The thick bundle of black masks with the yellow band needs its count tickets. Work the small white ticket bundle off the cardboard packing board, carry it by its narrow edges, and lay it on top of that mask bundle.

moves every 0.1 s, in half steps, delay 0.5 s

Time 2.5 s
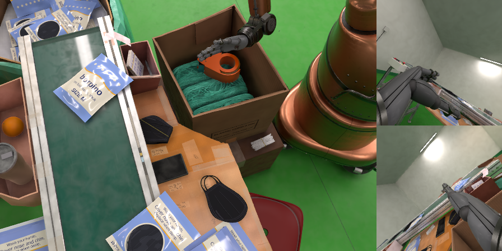C565 R524728402494493400401490507024t547587563i522618585m504629585r485621582e544670477 L643718302402496521518536592081t513510603i518411604m503411605r489410602e720666337

R474544409559492527500
R474544409559492527500
R472544407560492528500m501500500
R474544409560492528500m500499500
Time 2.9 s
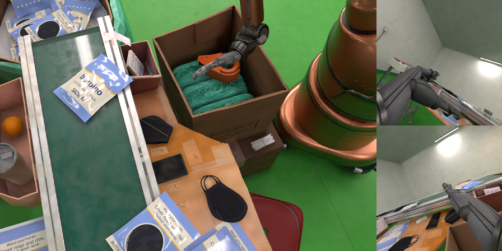C565 R519738385497529404404472494023t547587562i522618585m503628586r485621582e540666463 L643718302402496521518536592081t513510603i518411604m503411605r489410602e720666337

R475546407557492525500
R474548406556492524500
R475548413549494522500m500499500
R476548420542494521500m500499500
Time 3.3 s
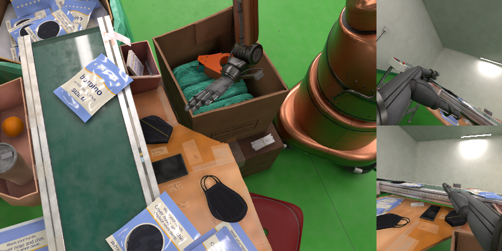C565 R513749365492566425412460474024t547587562i522618585m503629586r485621582e538663442 L643718302402496520518536592081t513510603i518411604m503411605r489410602e720666337

R478548430534496515500m500503496
R477544436527498513500
R483538447520498512500
R490528460513498507500
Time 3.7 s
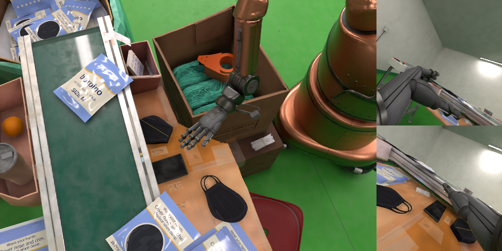C565 R508760346482588456422460452022t547587562i522618585m503626589r485621582e543664417 L643718302402496520518536592081t513510603i518411604m503411605r489410602e720666337

R493516479508498503500
hold
Rm500499500
R499498501m500503496
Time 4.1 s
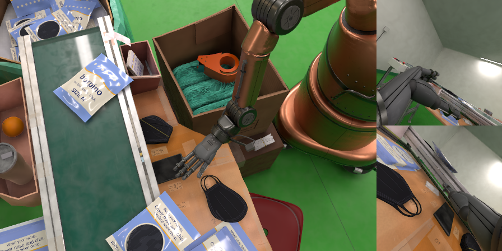C565 R503770333474593474427463442022t547587562i522618585m503626589r485621582e550673400 L643718302402496520518536592081t513510603i518411604m503411605r489410602e720666337

hold
R500504494501498501500
R499510484504496502500
R499516473508492503500
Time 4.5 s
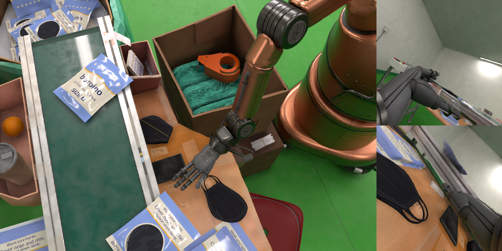C565 R502772330473594477428465440022t547587562i522618585m503625591r485621582e552676397 L643718302402496521518536592081t513510603i518411604m503411605r489410602e720666337

R498522463511488506500m500499500
R497524456511488506500
R497524456511488506500m500503496
R494520462510490504500
R488514470506494503500
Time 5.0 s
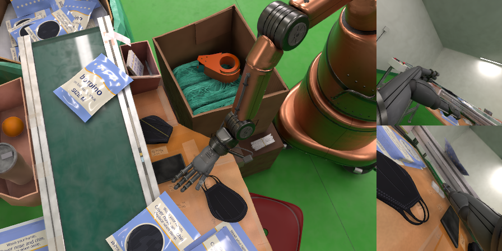C565 R502774328472594479430465438022t547587562i522618584m503626589r485621582e553679395 L643718302402496521518536592081t513510603i518411604m503411605r489410602e720666337

R482508476
R479506478
R473508487501502501500m500499500
R476506487m500503497
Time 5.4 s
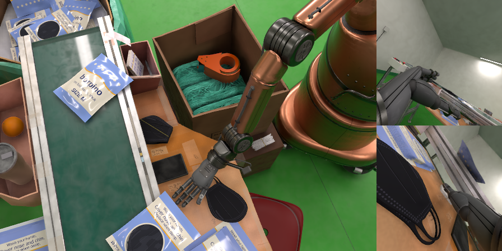C565 R501779319470594484437468429022t547587562i522618584m503625591r485621582e559689389 L643718302402496521518536592081t513510603i518411604m503411605r489410602e720666337

R491500481500498500500
R503498486499496499500i500502497m500503495
R502498496m501500499
hold
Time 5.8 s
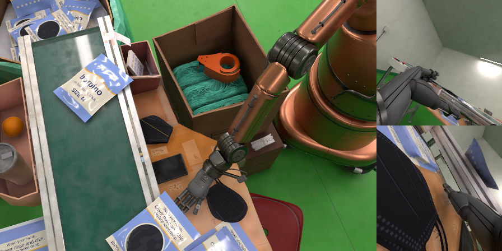C565 R497781314470594485438469427022t547587562i522618584m503626589r485621582e564700387 L643718302402496521518536592081t513510603i518411604m503411605r489410602e720666337

Rm500499500
Rm500503497
Ri500499501m500503496
hold
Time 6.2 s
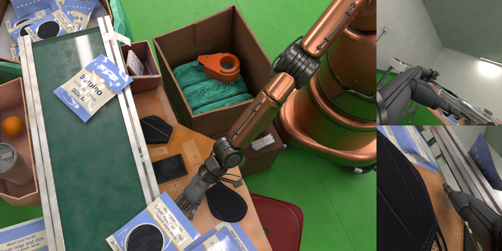C565 R495781311470594485439469427023t547587562i522618584m503628587r485621582e567706387 L643718302402496521518536592081t513510603i518411604m503411605r489410602e720666337

hold
hold
hold
hold
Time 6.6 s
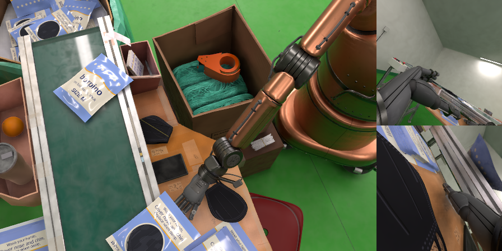C565 R495781311470594485439469427023t547587562i522618585m504627589r485621582e567707387 L643718302402496521518536592081t513510603i518411604m503411605r489410602e720666337

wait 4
R501504501
R501506501
R501508501
R503510500
R500500500500500500500
hold
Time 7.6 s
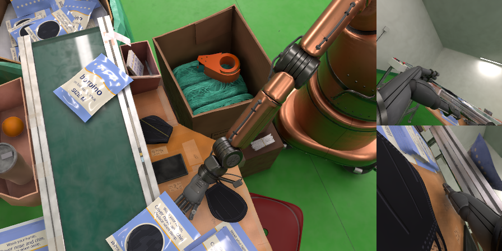C565 R495782311470594485439469427021t547587562i522616587m504627589r485621582e567707387 L643718302402496521518536592081t513510603i518411604m503411605r489410602e720666337

hold
hold
hold
hold
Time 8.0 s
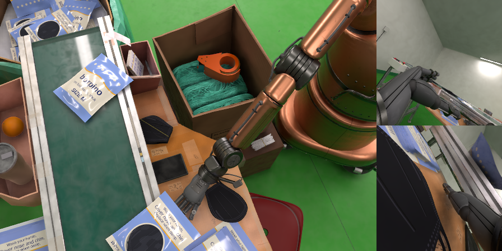C565 R495783311470594485439468427022t547587562i522616587m503629586r485621582e568710388 L643718302402495521518536592081t513510603i518411604m503411605r489410602e720666337

hold
R501502501501500499500
R501504501
R500504506
R497504511
R494502520
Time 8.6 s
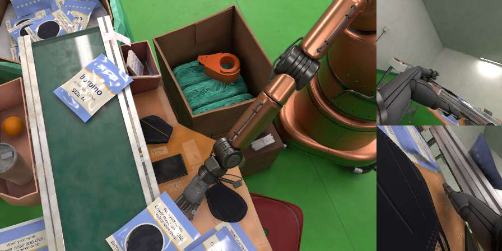C565 R495782311470594485439468427022t547587562i522616587m503628587r485621582e568709387 L643718302402495521518536592081t513510603i518411604m503411605r489410602e720666337

R497502525
R502502523i500504496
R501502518i500502497
R500502514i500501499
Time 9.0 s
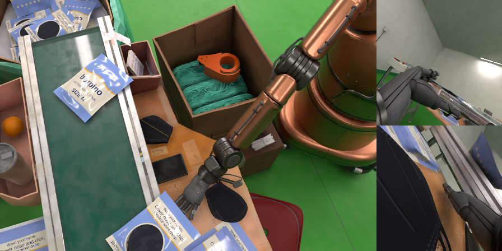C565 R495783312470594485439469427022t547587562i522616587m504629586r485621582e567709388 L643718302402495521518536592081t513510603i518411604m503411605r489410602e720666337

Ri500499501
hold
Ri500499501
hold
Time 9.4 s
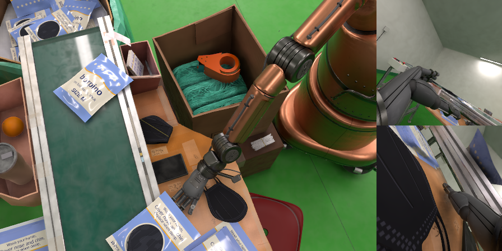C565 R495783316470594485439469427024t547587562i522618585m504629585r485621582e561702390 L643718302402495521518536592081t513510603i518411604m503411605r489410602e720666337

hold
R500506503
R504506502501504499500
R511504503501508499500
R518502502501512499500
R524502502501516499500
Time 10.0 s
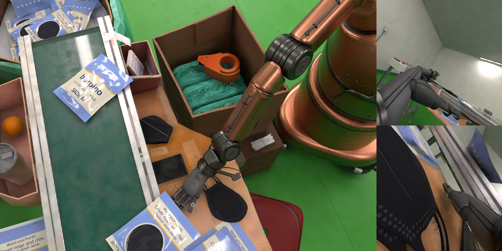C565 R495783317470594485439469427023t547587562i522617586m504629585r485621582e561701390 L643718302402495521518536592081t513510603i518411604m503411605r489410602e720666337

R533502499501520499500
R538502499501522499500
R542502498501526499500
R544502497500528500500
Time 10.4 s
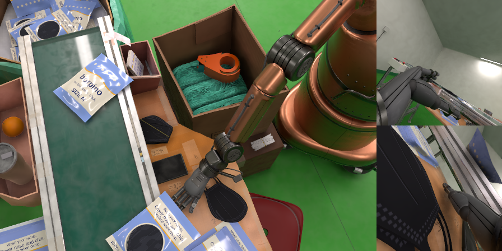C565 R496783317469594486436469430024t547587562i522617586m503630584r485621582e562699388 L643718302402496521518536592081t513510603i518411604m503411605r489410602e720666337

R545502495501530499500
R544502497501530499500
R543504495501528499500
R541504497501528499500
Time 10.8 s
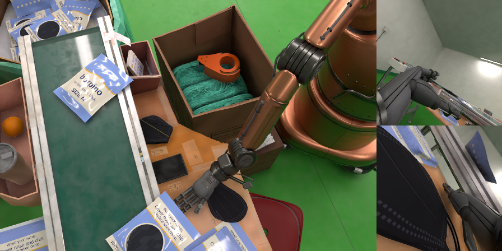C565 R504783316467594491425469441024t547587562i522617586m503630585r485621582e568695381 L643718302402495521518536592081t513510603i518411604m503411605r489410602e720666337

R535502497501524499500
R530502496501520499500
R524504496501516499500
R518504499501514499500
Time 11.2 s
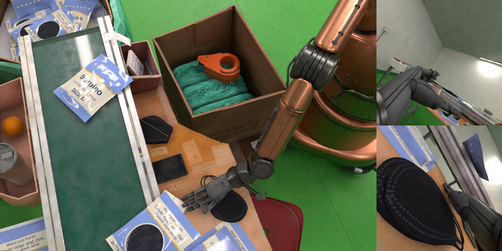C565 R513784315466594498415469458023t547587562i522617586m503630585r485621582e575694377 L643718302402495521518536592081t513510603i518411604m503411605r489410602e720666337

R513504499
Ri500499501
hold
hold
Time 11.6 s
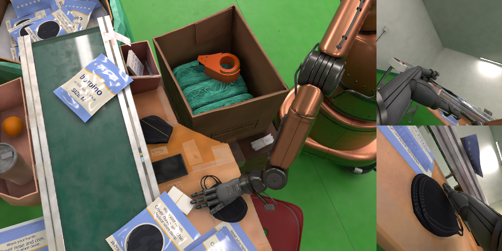C565 R519784315466594504409469472024t547587562i522617586m503630585r485621582e579697375 L643718302402495521518536592081t513510603i518411604m503411605r489410602e720666337

R507502507i500499500
R511502512i500500499
R514502514
R514502517i499500500
R512502519i500500501
